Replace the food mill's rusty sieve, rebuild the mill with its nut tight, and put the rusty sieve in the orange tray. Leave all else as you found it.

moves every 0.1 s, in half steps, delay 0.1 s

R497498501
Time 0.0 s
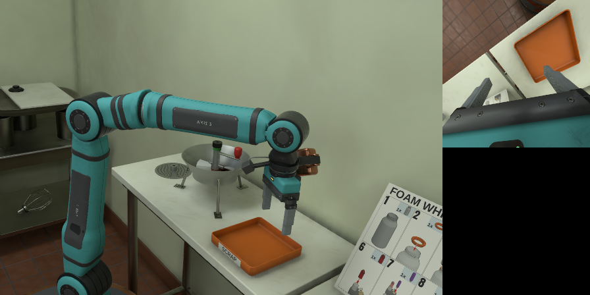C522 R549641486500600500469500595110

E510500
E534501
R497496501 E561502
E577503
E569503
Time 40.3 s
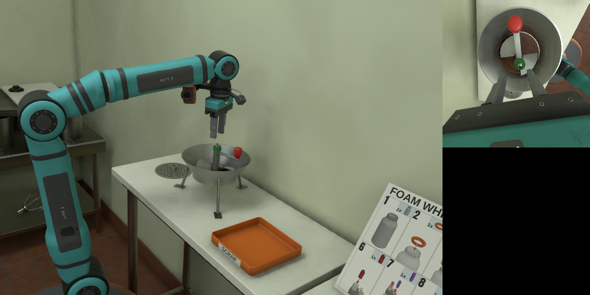C522 R511629591500600501456501410045

R499550494
R499528498
hold
hold
R497498499500500500468
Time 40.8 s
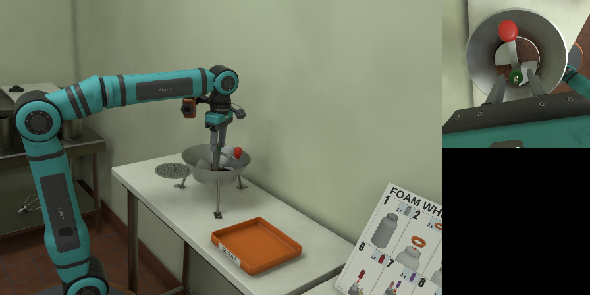C522 R511638589500600500455500411045

hold
hold
hold
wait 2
R498480501
R497458499
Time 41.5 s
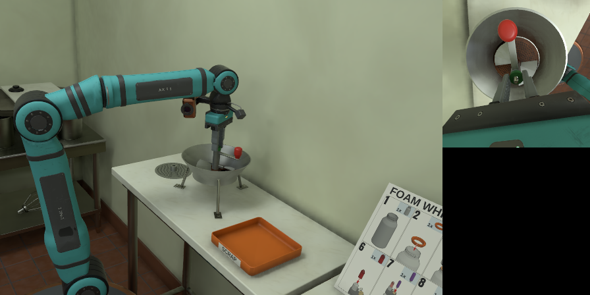C522 R511638589500600500455500411025

R497432495
R495420482500502500500
R491432460500504500500
R486458433500506500500
R481494406500508500500
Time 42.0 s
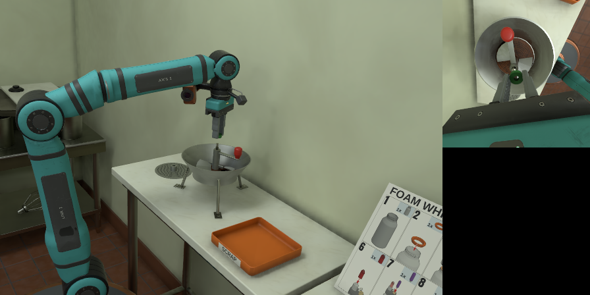C522 R510623585500600500454500411025

R478520392500510500500
R479542389498512501500
R480556393497514499500
R482568398497514499500
R481578405497514499500
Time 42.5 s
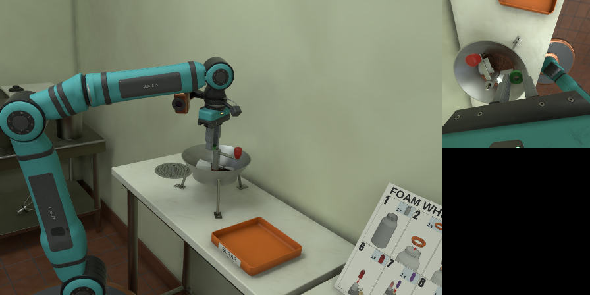C522 R506631562500600501447501416025

R483588414497514499500
R485598424497514499500
R487606439500514500500
R490612450500512500500
R494616465500512500500
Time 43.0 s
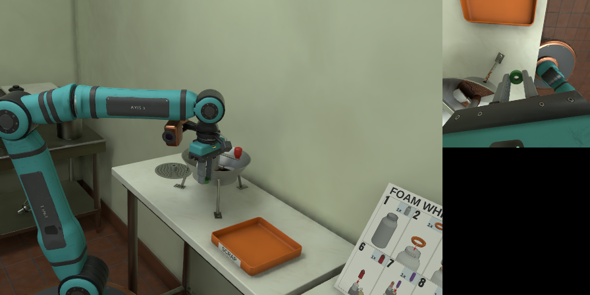C522 R503652544500600501438501422025

R494616475497510500500
R495608487
R496594493
R497570497500502500500
R497546500
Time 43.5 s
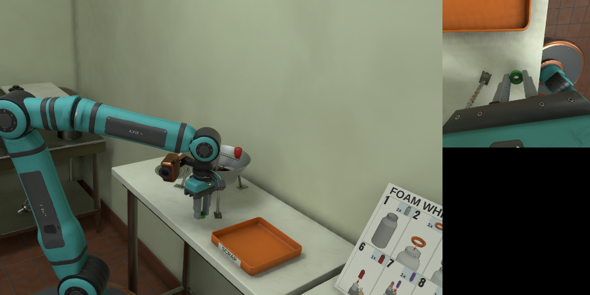C522 R503675540500600500434500425025

R497522500
hold
hold
R499498499500500500518
hold
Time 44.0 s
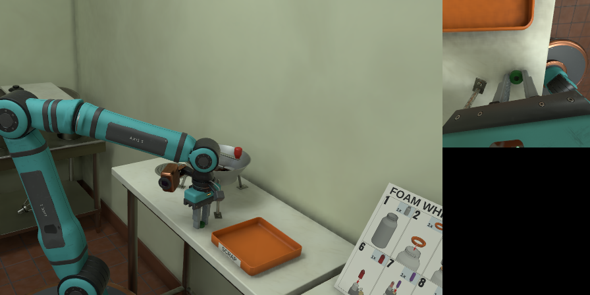C522 R502682540500600500433500426025

hold
R499498501
R499494501
R497476500
R497450500
R499414501501498499500
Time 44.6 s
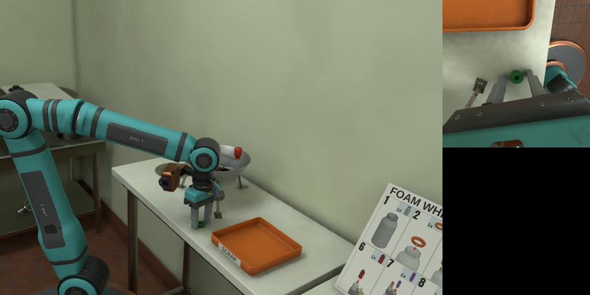C522 R503679540500600500433500426043

R500388508500496500500
R502370517500494500500
R502368530500492500500
R507374547500490500500
R508382564500490500500
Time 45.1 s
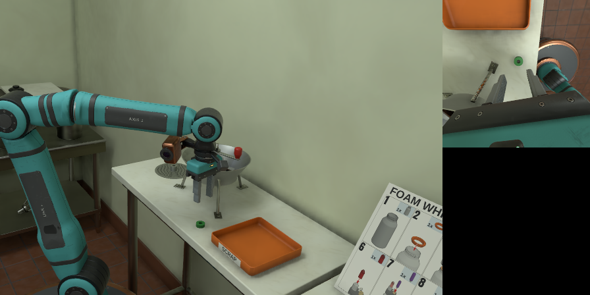C522 R503656543500600500435500424043

R514396582500490500500
R515408597500488500500
R517424610501488502500
R518434619503490500500
R520450625503490500500
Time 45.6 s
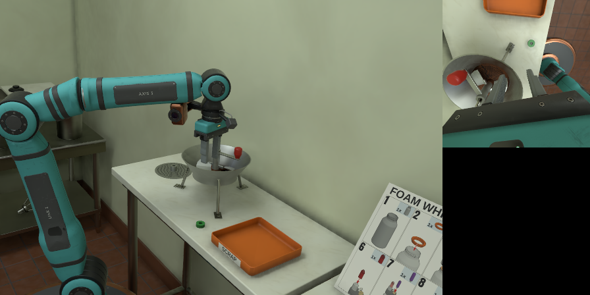C522 R507632564500600499443499418043

R520466625502490499500
R518494609
R512522586
R507556549503498501500
R500580522
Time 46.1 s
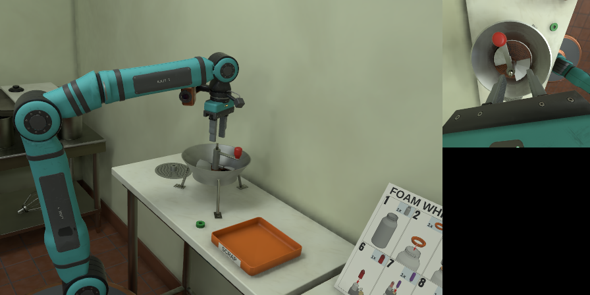C522 R511629588500600499447500415043

R499578506
R498560501
R499530498
R499512498
hold
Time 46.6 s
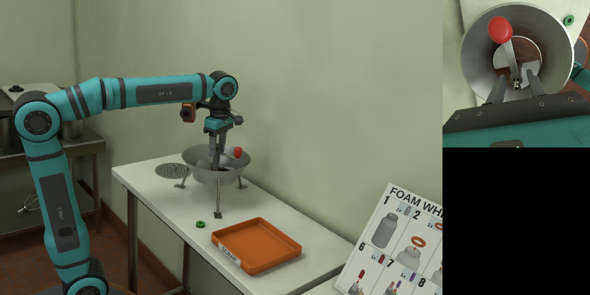C522 R511643590500600500447500415043

R497498499500500500469
hold
hold
hold
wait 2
R497478499
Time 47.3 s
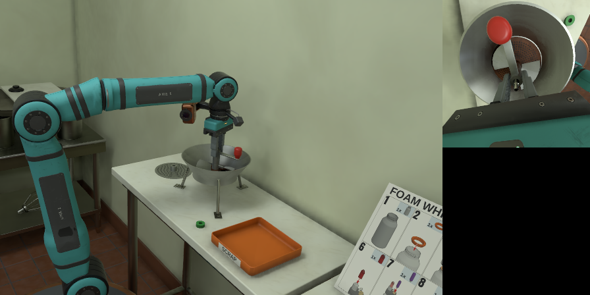C522 R511643590500600500447500415024

R497454499
R498424501
R500404500
R500392500
R499390498
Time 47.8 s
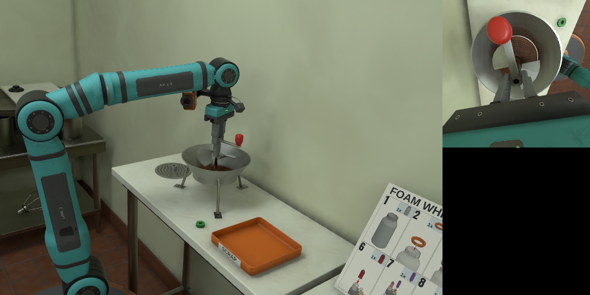C522 R511629590500600501447500415024

R502396496
R508402490
R535414472
R560428453
R585448436
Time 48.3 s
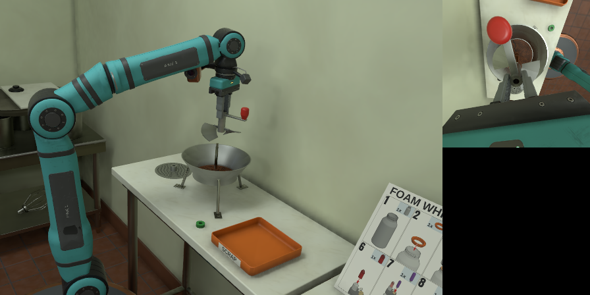C522 R517606586500600501447501415023

R595464428
R599484423501502502500
R598504424505504504500
R594530429510506511500
R584554436514508513500
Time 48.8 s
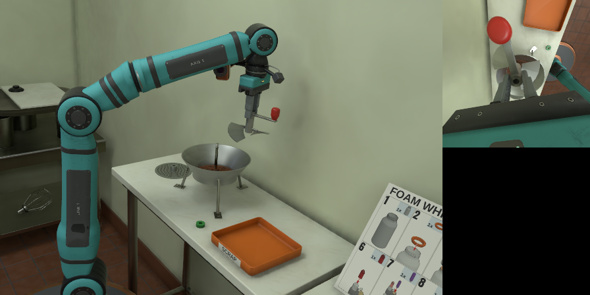C522 R537603571497600503446501416023

R570578447515510516500
R554594457517512518500
R539608472519512517500
R527616479519512517500
R516618488518512516500
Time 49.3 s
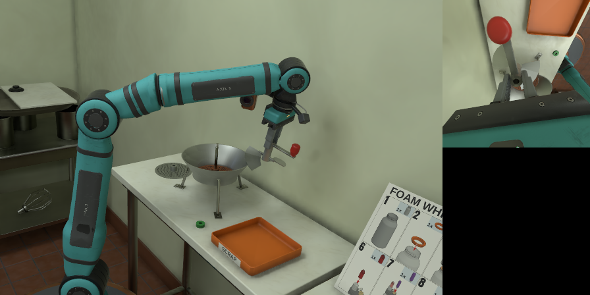C522 R552626560483597520438506422023

R509620493518512515500
R507622497517510516500
R504620501517510514500
R500612500512508509500
R498596499507504504500
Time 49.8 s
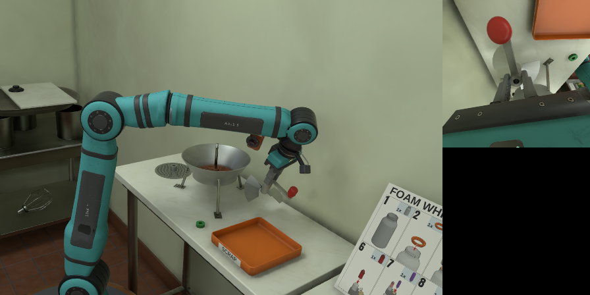C522 R554655559475590535431508428023

R496570501
R498546501
R498522501
hold
hold
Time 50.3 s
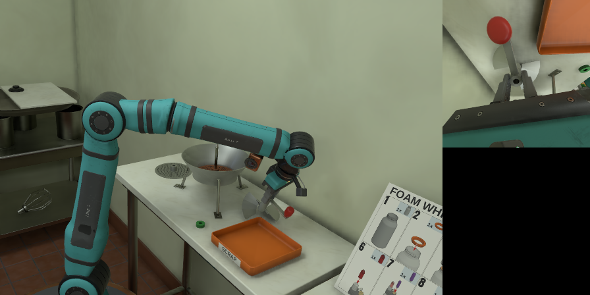C522 R554666560474590536431509428024

R498498499500500500521
hold
hold
hold
R500494500
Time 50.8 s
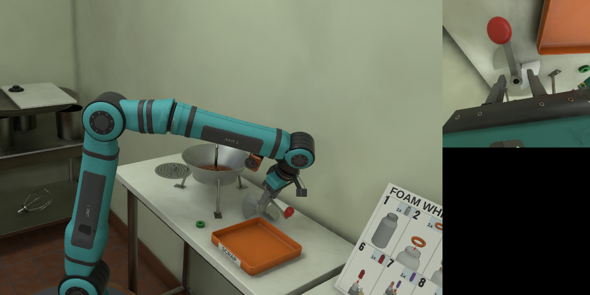C522 R554666559474590536431509428045

R504480495
R508462488
R506448487
R500442494499500498500
R478432513491500493500
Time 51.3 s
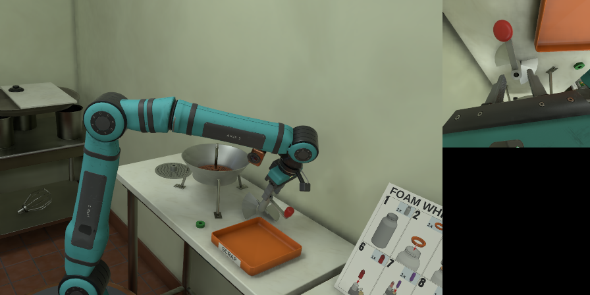C522 R555659557474590536431509428045

R459422530483500485500
R441420543475500477500
R436430545471498473500
R434440546468498471500
R433446548468500470500
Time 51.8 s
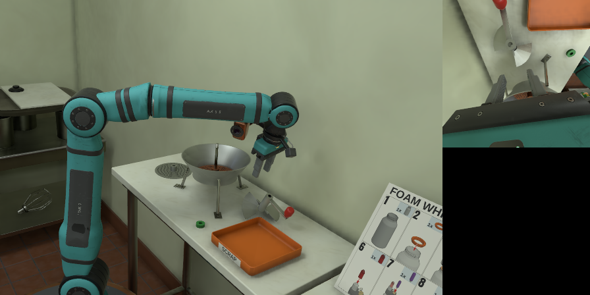C522 R545643564488597520432507427045

R431450550468500470500
R429452552468500471500
R428456552467500470500
R428458553467500471500
R424462553468500469500
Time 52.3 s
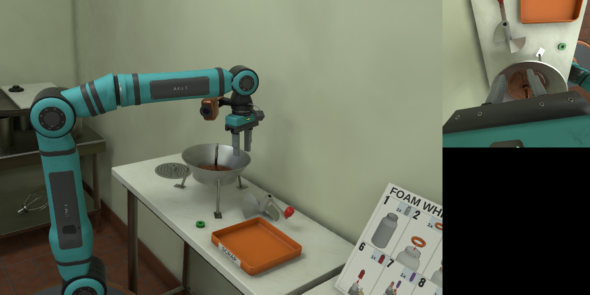C522 R528632577514599491433502425045

R421466555470500473500
R422480556477500479500
R429496552484500486500
R451524535492500494500
R474552518
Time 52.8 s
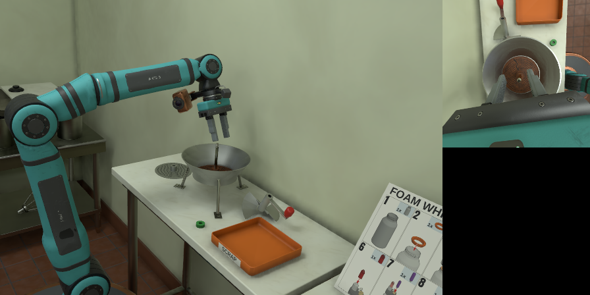C522 R513628589529592474433500425045

R491582505
R496600501
R497606499
R497602499
R497580499
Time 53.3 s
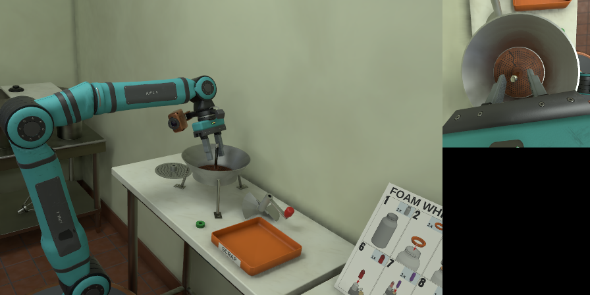C522 R511651590529592474433500425045

R498556501
R497528499
R497510499
hold
R498496501500500500468
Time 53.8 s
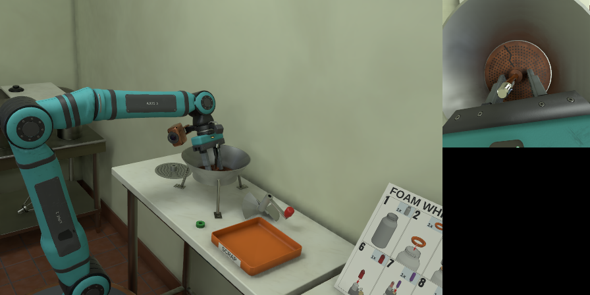C522 R511659590529592474434500425045

hold
hold
hold
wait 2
R497478499
R497454499
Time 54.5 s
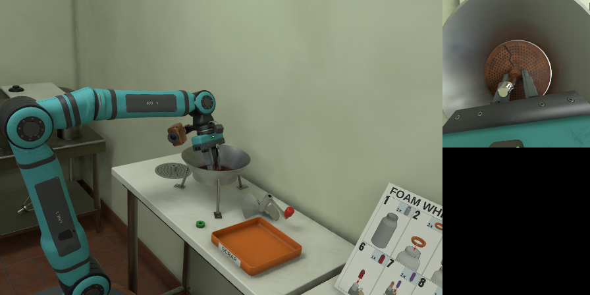C522 R511658590529592474434500425025

R497424499
R499404498
R499392498
R499390498
R498390499
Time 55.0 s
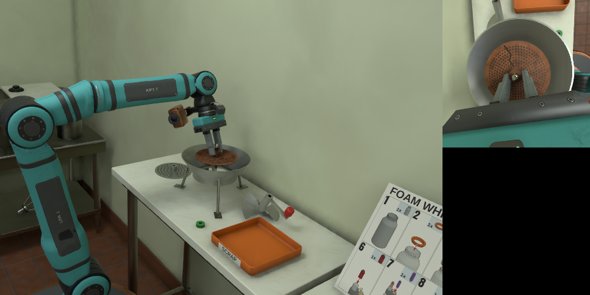C522 R511637590528592474434500425025

R499390496
R505392484
R514402464
R524434436499502498500
R534472412
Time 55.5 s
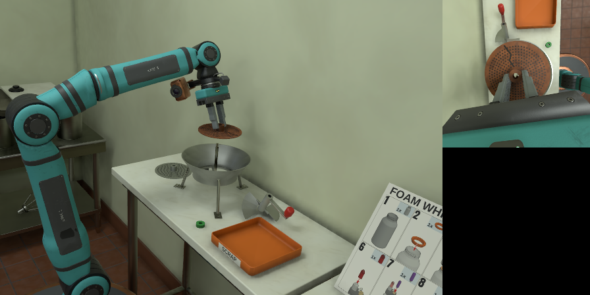C522 R513616586528592474434500425025

R542512396
R544536390
R542552391
R541560394
R540566398
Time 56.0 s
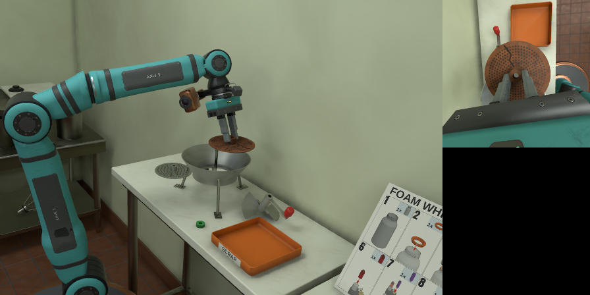C522 R523621563529592474433500426025

R541570400
R539574401
R538576403
R536578405
R536580406
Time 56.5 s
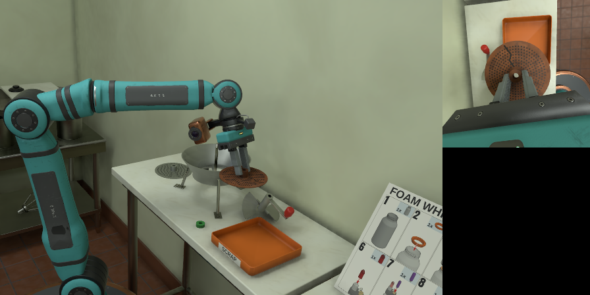C522 R533640538529592474433500426025

R537582407
R535586410
R533590417
R528590427
R520582450
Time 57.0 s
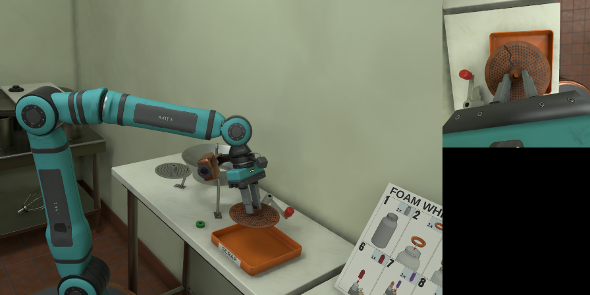C522 R541658520529592474433500426025

R510564472
R501538491
hold
hold
hold
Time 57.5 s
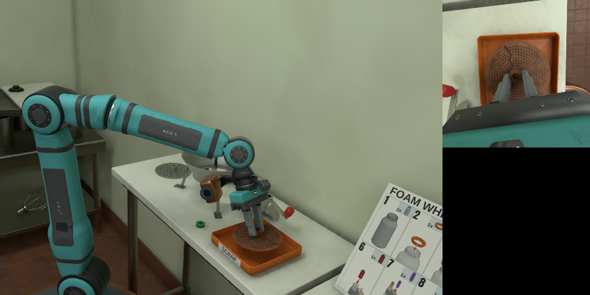C522 R543669515529592474433500426025

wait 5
R496518501
R496540501
R498550501
R498542501
R498524501
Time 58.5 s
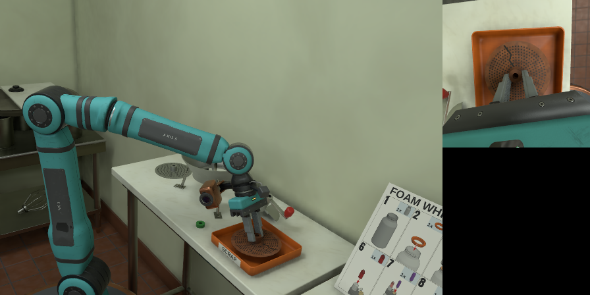C522 R543675515529592474433500426025

hold
hold
hold
R498498501500500500520
hold
